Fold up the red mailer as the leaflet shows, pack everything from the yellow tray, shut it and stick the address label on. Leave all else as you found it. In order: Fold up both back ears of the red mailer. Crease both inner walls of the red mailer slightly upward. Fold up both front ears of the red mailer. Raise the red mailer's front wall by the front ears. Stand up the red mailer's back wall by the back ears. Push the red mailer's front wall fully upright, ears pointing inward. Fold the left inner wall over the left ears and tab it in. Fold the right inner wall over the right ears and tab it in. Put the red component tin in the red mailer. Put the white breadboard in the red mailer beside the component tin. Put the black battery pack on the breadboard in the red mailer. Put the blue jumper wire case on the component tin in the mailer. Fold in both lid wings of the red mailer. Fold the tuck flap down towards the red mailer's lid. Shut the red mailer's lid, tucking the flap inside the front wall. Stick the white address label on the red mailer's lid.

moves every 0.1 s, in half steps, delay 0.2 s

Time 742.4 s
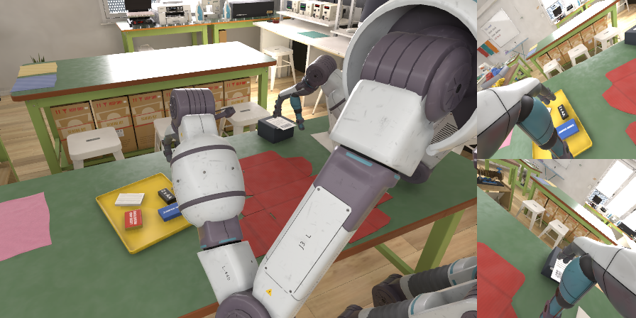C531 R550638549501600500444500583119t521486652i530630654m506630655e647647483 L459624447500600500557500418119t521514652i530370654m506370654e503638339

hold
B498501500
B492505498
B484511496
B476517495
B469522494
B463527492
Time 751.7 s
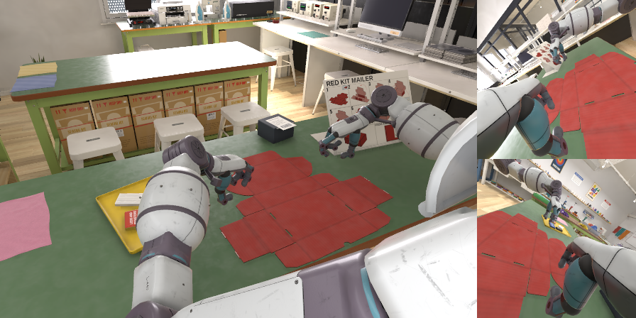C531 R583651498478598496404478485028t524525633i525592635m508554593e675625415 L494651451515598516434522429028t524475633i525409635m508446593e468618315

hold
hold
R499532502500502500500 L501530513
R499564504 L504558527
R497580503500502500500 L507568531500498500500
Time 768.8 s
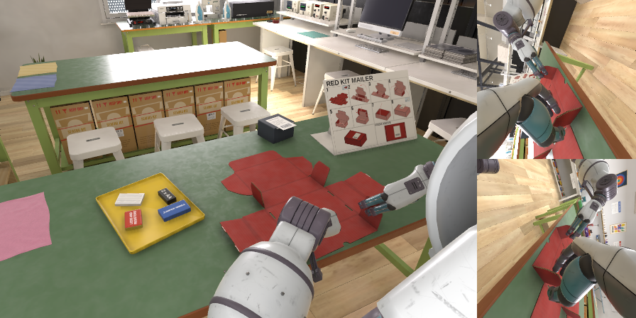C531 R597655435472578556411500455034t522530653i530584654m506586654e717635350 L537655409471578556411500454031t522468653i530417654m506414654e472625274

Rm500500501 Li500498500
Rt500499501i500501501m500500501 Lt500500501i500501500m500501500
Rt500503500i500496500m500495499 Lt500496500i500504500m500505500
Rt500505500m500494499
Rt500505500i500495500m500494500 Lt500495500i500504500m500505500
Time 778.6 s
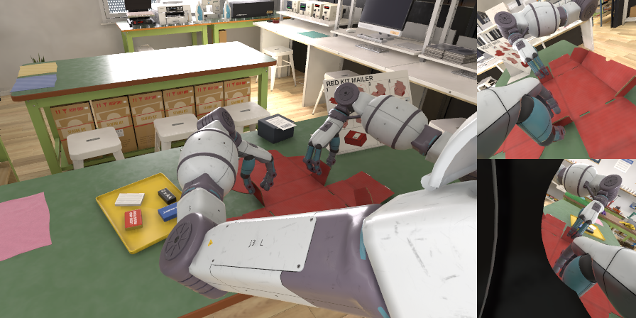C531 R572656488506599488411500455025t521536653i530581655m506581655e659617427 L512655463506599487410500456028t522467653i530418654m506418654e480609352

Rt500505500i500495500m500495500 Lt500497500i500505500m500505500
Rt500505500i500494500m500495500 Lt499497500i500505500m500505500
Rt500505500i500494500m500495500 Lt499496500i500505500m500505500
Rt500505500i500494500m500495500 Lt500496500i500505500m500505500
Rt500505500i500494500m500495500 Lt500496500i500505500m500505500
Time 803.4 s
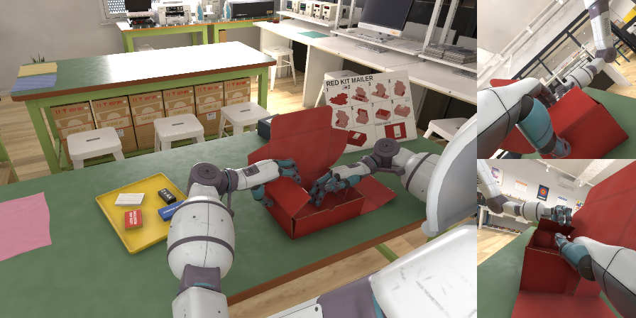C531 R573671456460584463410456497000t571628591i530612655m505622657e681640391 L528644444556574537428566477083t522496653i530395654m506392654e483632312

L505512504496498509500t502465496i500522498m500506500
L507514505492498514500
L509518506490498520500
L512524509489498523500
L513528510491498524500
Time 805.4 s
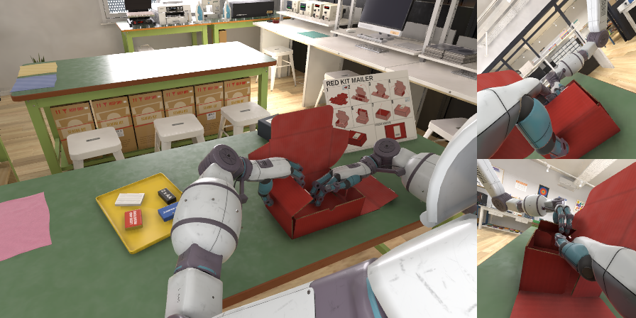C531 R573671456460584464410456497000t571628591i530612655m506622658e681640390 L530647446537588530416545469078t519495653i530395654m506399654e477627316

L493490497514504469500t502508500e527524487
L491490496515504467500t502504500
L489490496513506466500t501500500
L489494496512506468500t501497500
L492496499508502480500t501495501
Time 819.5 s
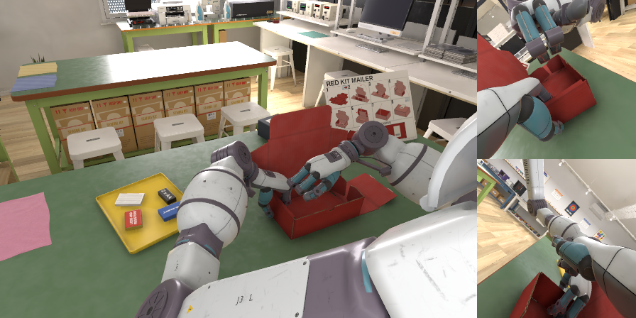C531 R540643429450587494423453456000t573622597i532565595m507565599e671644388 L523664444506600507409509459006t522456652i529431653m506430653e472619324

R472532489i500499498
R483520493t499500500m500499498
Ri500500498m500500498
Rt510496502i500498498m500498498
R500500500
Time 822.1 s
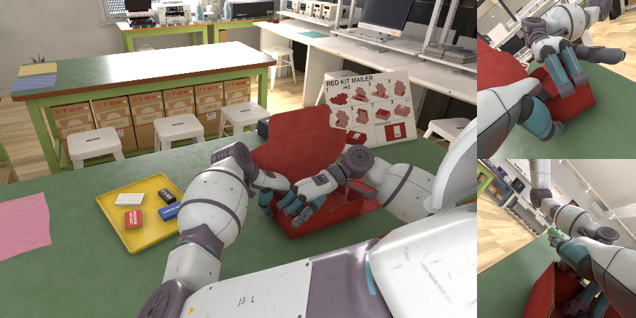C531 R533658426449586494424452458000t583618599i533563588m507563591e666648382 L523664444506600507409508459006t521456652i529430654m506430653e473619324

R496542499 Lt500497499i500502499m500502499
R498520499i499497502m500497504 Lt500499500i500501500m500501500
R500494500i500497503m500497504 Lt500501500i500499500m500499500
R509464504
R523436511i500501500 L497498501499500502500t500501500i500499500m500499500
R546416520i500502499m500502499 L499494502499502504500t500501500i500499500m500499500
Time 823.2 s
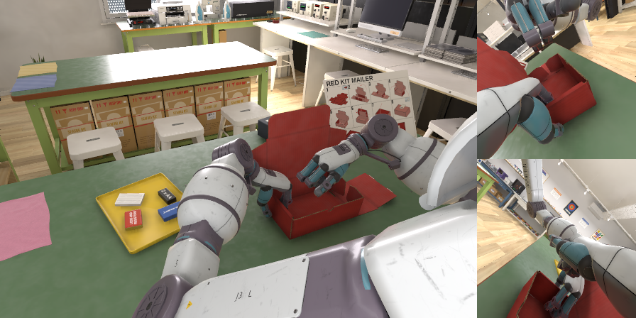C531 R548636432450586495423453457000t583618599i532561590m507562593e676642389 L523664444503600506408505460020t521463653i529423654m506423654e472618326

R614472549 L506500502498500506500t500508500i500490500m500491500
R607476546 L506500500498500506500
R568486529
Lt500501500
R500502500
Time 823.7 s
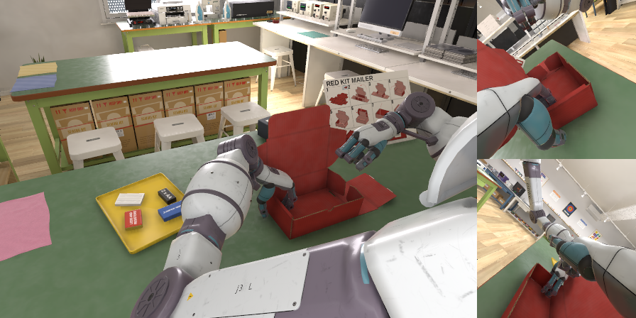C531 R575627444450586495423452457000t583618599i532562589m507562593e694634392 L524663444499600503408500460049t521476653i529407654m506407654e472617328

hold
R500502500500502500500 L500500500
R503502499
R503502499500500500500
R500500500 L501500498
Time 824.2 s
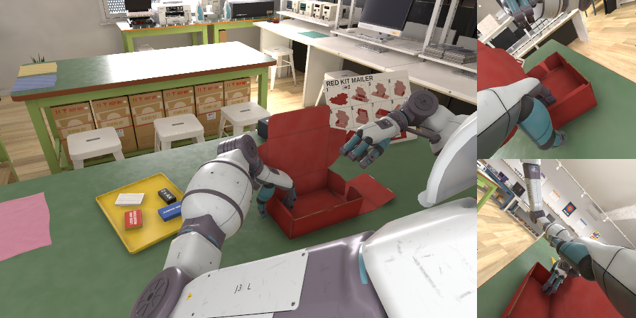C531 R576626445450586495423453458000t583618599i532562589m507562593e696633392 L524663444499600503408500460050t521477653i529407654m506407654e472616328

hold
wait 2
Ri500500501
Rt509489506i499496514m500499504
Rt514455529i498503544m500504525
Rt494418549i498533561m500522549
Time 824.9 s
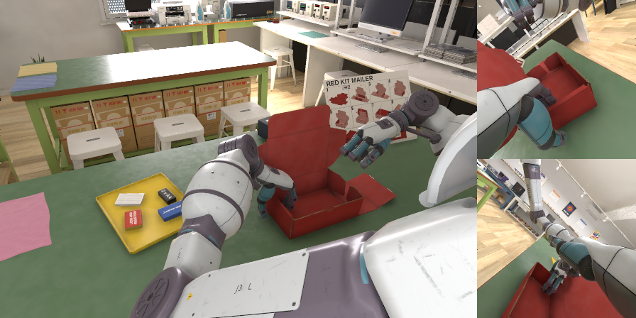C531 R576626445450586495423453458000t583618599i532562589m507562593e696633392 L524663444499600503408500460050t521477653i529407654m506407654e472616328

Rt447394546i499567545m499553551
Rt432413526i500563517m499555534
Rt450451505m500538512
Rt479477496m500522501
Rt488491497m500512499
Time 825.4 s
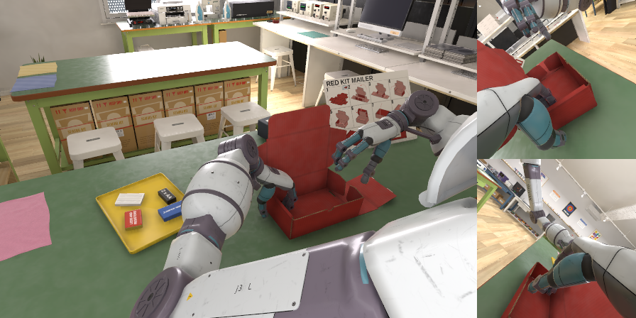C531 R576626445450586495423453457085t549508656i530619656m506608653e696633392 L524663444499600503408500460050t521477653i529407654m506407654e472616328

Rt492500500i500497501m500501499
R502502501t494507501i500493501m500493500 L511500494504500506500
R505502504t498510501i500490501m500489500 L523500485510500513500
R513504511t500512501i500490500m500489500 L527502481510498513500
R524508522t500509500i500491500m500490500 L521502485510498508500
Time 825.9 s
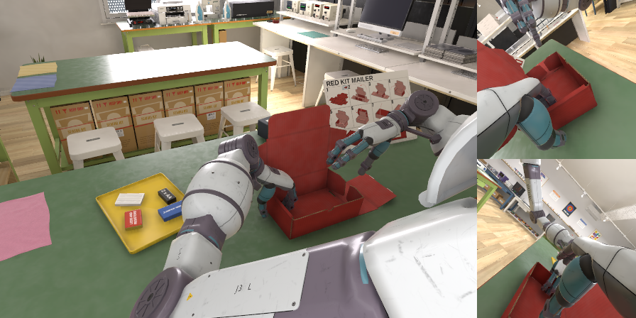C531 R576627445450586495423453458115t522489653i530626655m506625655e696633392 L524663444497600504408499460050t521477653i529407654m506407654e472617328

R536514534498500499500i500490500m500490500e508496501 L513504490505500504500
R544518545i500490500m500489500 L506504496
R550520552499500497500t500501498i500489500m500489500 L502504501
R554520553t500505500i500490500m500489500 L502504501500500500500
R555520552499500497500t500508500i500489500m500489500 L500506500
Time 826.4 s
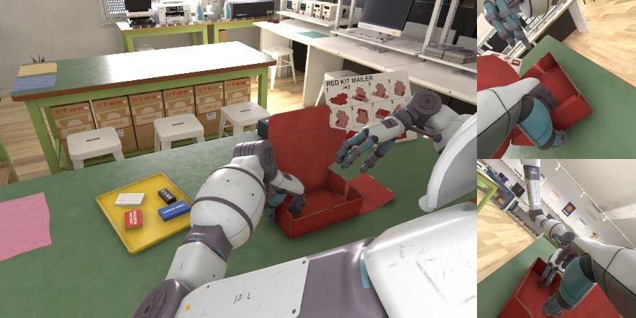C531 R584629452450586494423452458085t521503654i530609655m506608655e698632392 L529663441490599510409495459050t521477653i529407654m506407654e471618324

R555520552t500510500i500495500m500495500
R554520553499500497500t500510500i500495500m500495500 L500506500i501500501
R554520553t500511500i500496500 L500508500
R550520552t500505500i500499500m500499500
R547520549499502497500t500508499i500493499m500497499 L498512499
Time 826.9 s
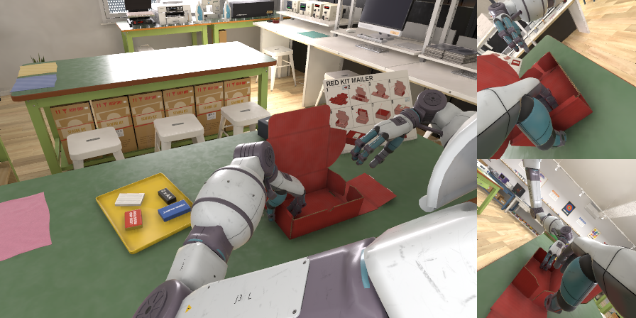C531 R598634466451587493422453458061t521513653i530596655m506594655e701628396 L529664441490599511409495459050t521477653i529407654m506407654e472618324

R536514535t500501500i500499500m499500500
R520506521t500503500
Rm500502500 Li501498501
R501502503501500498500t500503500m500501500
Li501497501
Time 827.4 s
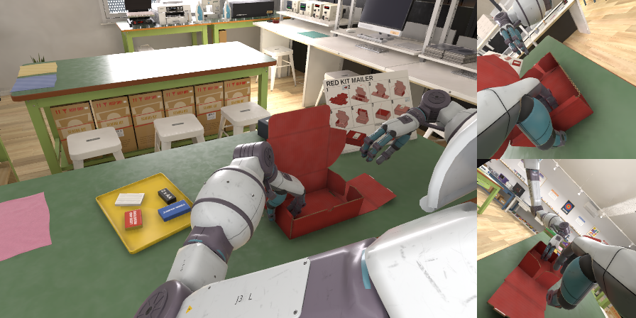C531 R609638476451587493422453459050t521521653i530592655m505592655e702625399 L529664441491599511409496459049t521477653i530408654m506407654e472619324

Rt500501500
hold
R514522508499500504500 Li500497500
R535554516497498507500 Li500496500
R542576519494498510500
R535578516494498510500
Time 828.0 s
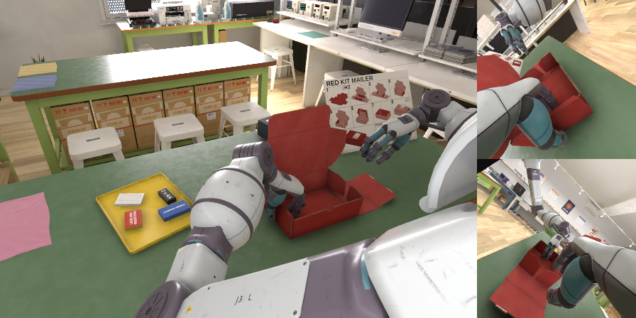C531 R610640477451587493422453459048t522524653i530592655m505593654e703625399 L529664441491599511409496459050t521477653i530408655m506407654e472619323

R520578510497498507500
R505572504499500504500
R483548493 Li501496501
R459516484
R450488480499498502500
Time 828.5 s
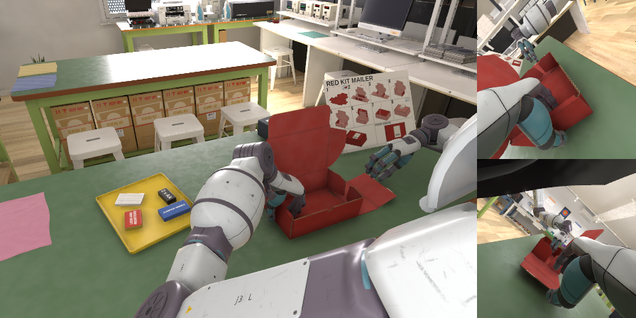C531 R617659480444582488427445460048t522524653i530592655m505593654e698629397 L529664441491599511409496459050t521477653i530407654m506407654e472619323

R452472481497498507500t500499500
R457456483496500509500 Li500496501
R461446485498500506500
R459438484500500500500
R455434482502500494500
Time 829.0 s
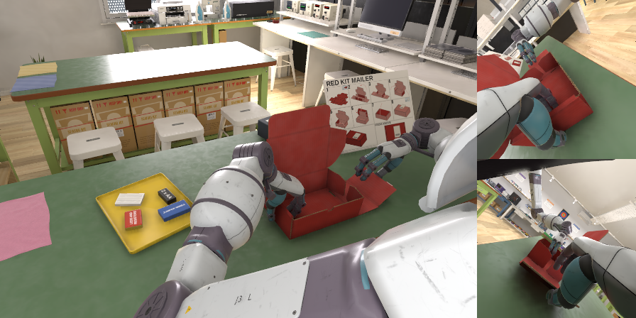C531 R606656475441580487429441461049t521523653i530592655m505593654e694632395 L529664441491599511409496459050t521477653i530407654m506407654e472619323

R450440480504502489500t500502500 Li501495501
R444446478506502485500
R437452475506502485500t500503500
R435458474508502486500
R431468473508502486500t500503500 Li500495501
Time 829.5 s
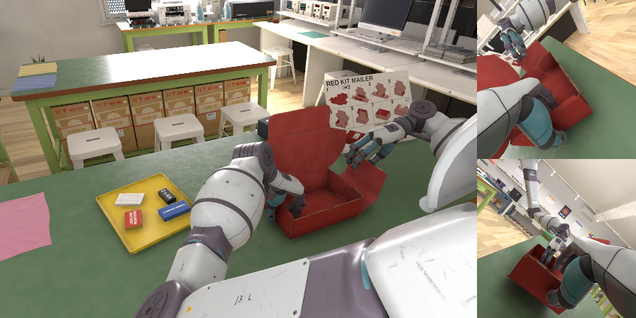C531 R594640470447584490425448460050t521522653i530592655m505593654e694631397 L529664441491599511409496459050t521477653i530407655m506407654e472619324

R427478472505502487500t500503500
R426488469505502487500
R428498470505502487500
R433510474506502490500 Li501494501
R439522476506502491500
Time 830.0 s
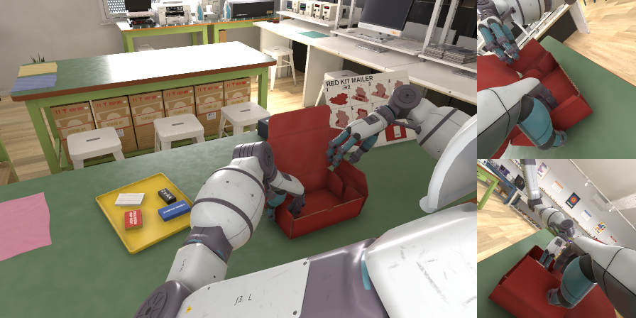C531 R576633462460592496417462458048t521524653i530592655m505593654e689629403 L529664441491599511409496459050t521477653i530407655m506407654e472619323

R450534480502502494500
R461546485
R474558490t501502499
R481564493t501502499
R490548498
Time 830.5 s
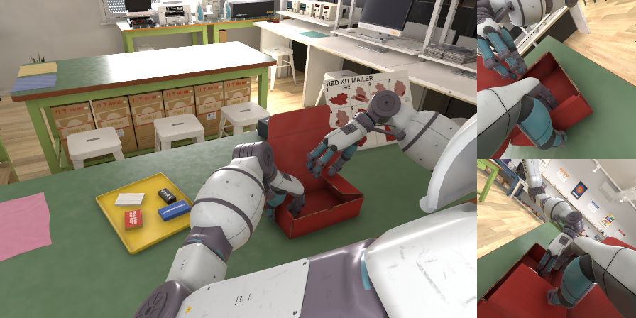C531 R562640456467595500414470459048t521524654i530592655m505593654e681632405 L529664441491599511409496459050t521477653i530407655m506407654e472619323

hold
Rt500498501
hold
R501502503t500496501 Li500494500
R516476508498500506500t500492500i500504500m500503500
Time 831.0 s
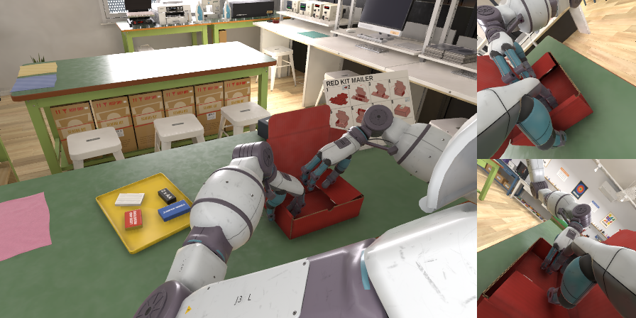C531 R560649455467594500414470459045t522527653i530592655m505593654e680634401 L529664441491599511409496459050t521477653i530407655m506407654e472619323

R538438517495498513500t500489500i500506500m500505500
R559422525493496517500t500489500
R570430530494496515500t500492500
R579448535493498512500
R587464541494498510500
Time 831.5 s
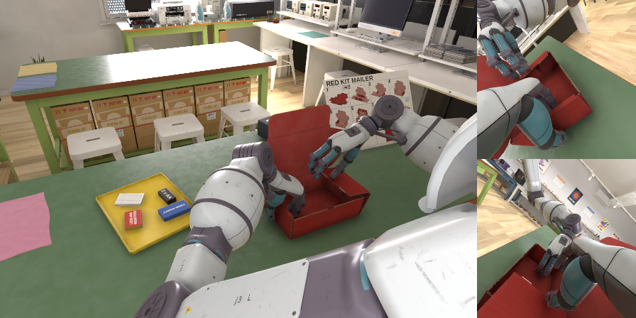C531 R566638458460592497417462458059t522517653i530597655m505597655e684632402 L529664441491599511409496459050t521477653i530406654m506407654e472619323

R595476542494498509500t501500500
R601482544497498507500t500503500 Li501495501
R599486543496498509500t500504500
R592490540494498509500
R567494531495498507500t500502500
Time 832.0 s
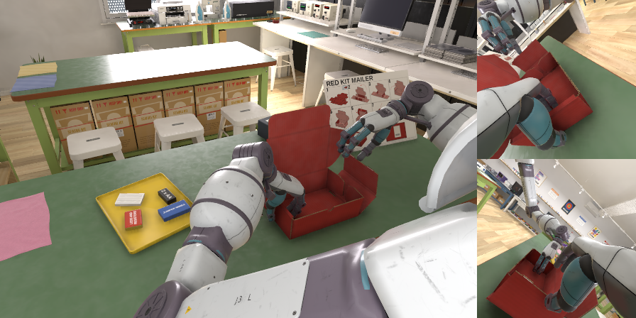C531 R589628467452587493422453459064t522514653i530598655m505598655e696627402 L529664441491599511409496459050t521477653i530407654m506407654e472619323

R538498517
R514500508
hold
hold
Li500495501
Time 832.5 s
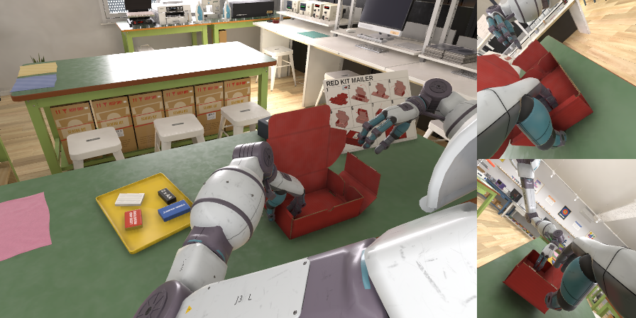C531 R604626474447584490425448459061t522517653i530598655m505598655e701624401 L529664441491599511409496459050t521477653i530407654m506407654e472619323

hold
hold
R513540511495498513500
R524576520489496523500
R519594516487494527500 Li501495501
R506582511491496524500
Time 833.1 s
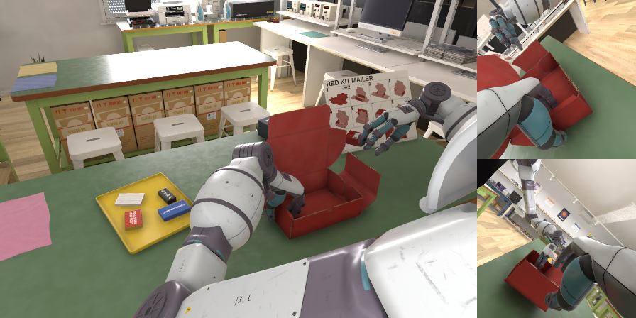C531 R605631475443581488428443460061t522517653i530598655m505598655e700625401 L529664441491599511409496459050t521477653i530407655m506407654e472618323

R486568499491498518500
R471548491492498514500
R459526484496498509500
R452510481 Li500494501
R448500480500500500500
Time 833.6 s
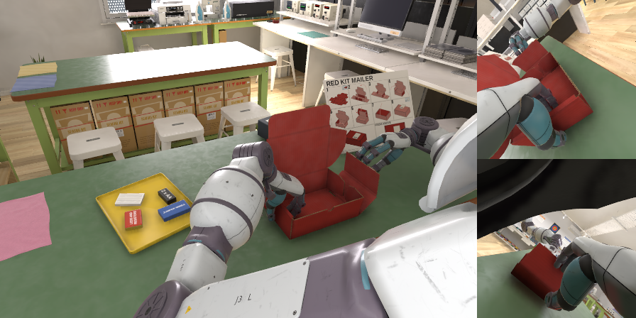C531 R603647475429567479442427464060t522517653i530598655m505598655e690633397 L529664441491599511409496459050t521477653i530407655m506407654e472619323

R449498478
R447502477
R445506476501500498500i500500499
R448508480505502487500
R452508479511504477500
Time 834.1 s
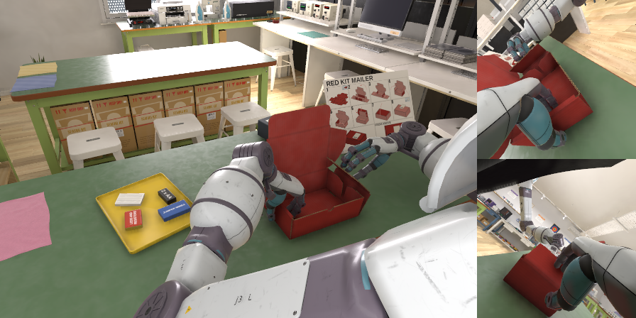C531 R589647469429567479442427463061t522517653i530598655m505598655e684637394 L529664441491599511409496459050t521477653i530407655m506407654e472619323

R459508479514506471500
R464508482514506469500
R471508486514506469500i500500501
R477508489512504470500
R488506493507502481500e515486512
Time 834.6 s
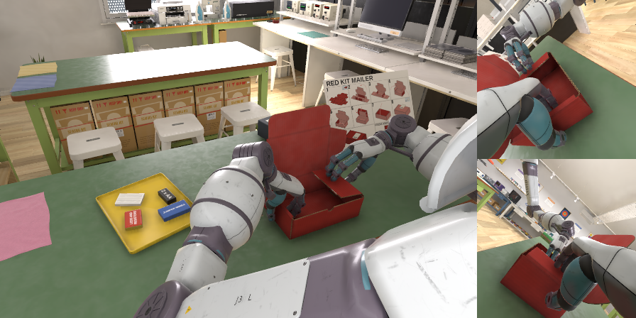C531 R579650464445583489426446459061t522517653i530598654m505598655e685637394 L529664441491599511409496459050t521477653i530407655m506407654e472619323

Li501494500
Ri500499500
hold
R499504502501500498500t499501500i500499500m500498500
R499512504503502488500t499505500i500500499m500495500
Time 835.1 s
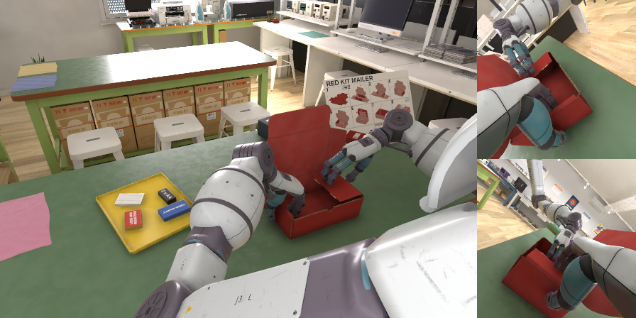C531 R577651462455589494420457458061t522517653i530599655m505598655e687634396 L529664441491599511409496459050t521477653i530407654m506407654e472618323

R500522506504504480500t500508500i500500499m500492500
R502526507504504478500t500511500i500501500m501500500
R502528505502502477500t500511500i500500501m500502500
R499526502502502479500t500502499i500496500m500498499
R495524502503502482500
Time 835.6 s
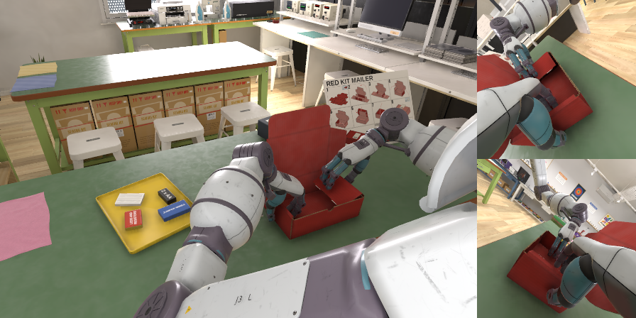C531 R578655463467594497414469459050t521526653i530599654m506595655e688633399 L529664441491599511409496459050t521477653i530406654m506407654e472618323

R493522502503500482500t500500499i500494500m500493500 Li500495501
R494522500501500481500i500496500
R494522500501502481500m500497500
R494522500501502481500t501504500i500497500m500498500
R496516500501500487500t501505500i500497500m500498500
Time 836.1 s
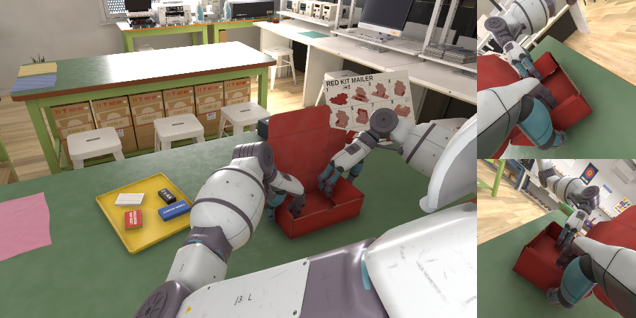C531 R577661463484599499410485459043t521527652i530593654m506590654e686630403 L529664441491599511409496459050t521477653i530407654m506407654e472618323

Rt501506500i500496500m500497500
Rt500508499i500496499m500496499
Rt500509498i500496499m500496499
Rt500510498i500496499m500496499
R501502503499500504500t500511499i500496500
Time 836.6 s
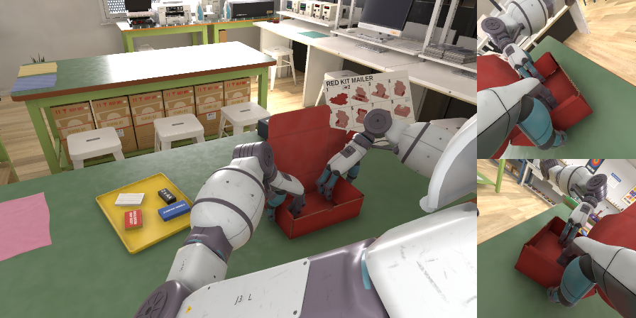C531 R577664463491600500409492460037t522530653i530588654m506587654e685629406 L529664441491599511409496459050t521477653i530407654m506407654e472618323

R505500504497500507500t501511498m500496499
R509502506496500509500t500512498i500496500m500496500 Li501494501
R509502506496500511500t500512497i500494499m500495499
R510500506496500511500t500512497i500494498m500494499
R510500506496500511500t501512498i500493499m500494499
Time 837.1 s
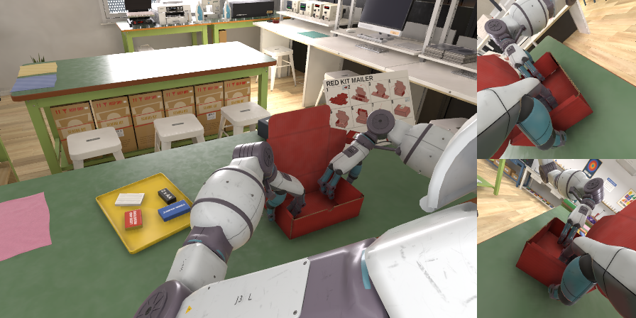C531 R579664464487599498409487460027t522536652i530584654m506583654e686629405 L529664441491599511409496459050t521477653i530407654m506407654e472619323

R510500506496500511500t500511498i500494499m500495499
R510498506496500509500t501511498i500493499m501494499 Li501494501
R509498506497500507500t500511497i500491498m501492498
Rt501511497i500490498m500491498
Rt501513496i500490497m500491497 Li500496501
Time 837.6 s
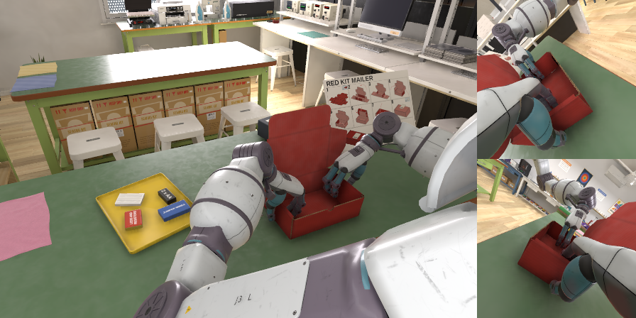C531 R581664465478597494411477460015t522544651i530579653m506579654e687631402 L529664441491599511409496459051t521477653i530406655m506407654e472619323

Rt501514496i500490497m500491497 Li500497501
Rt501516495i499489497m500491497
Rt501516495 Li500497501
Rm501491497
R500498500i500490497m501491497 Li500498500
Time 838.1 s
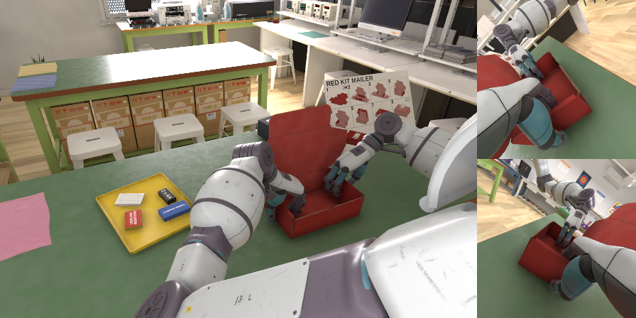C531 R581664465477597494411476460010t522545651i530576653m505575654e688631402 L529664441491599511409497459051t521477653i530405655m506407654e472618323

hold
Rt501512496i500492497
Rt500509497i500495498m500494497
Rt500507498i500496499
Rt500512497i500494498m500493497 Li501498500
Rt502522492i500487495m501490495 Li501499500
Rt502525490i500485494m501489494
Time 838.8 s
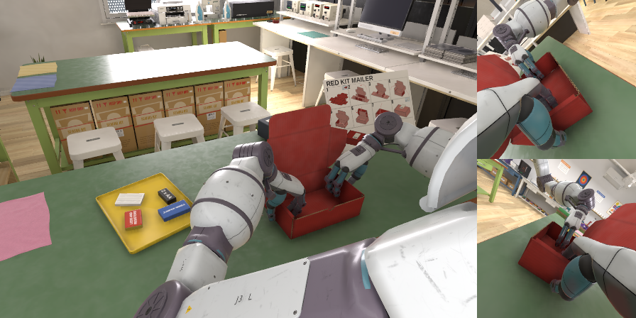C531 R581663465477597494411476460009t522545652i530575654m506574654e688631402 L529664441491599511409497459051t521477653i530406655m506407654e472619323

Rt502525490i499485494m501488494
Ri499486495
Li500499501
Rm500489495
R497500501501500498500
R496502500504500491500
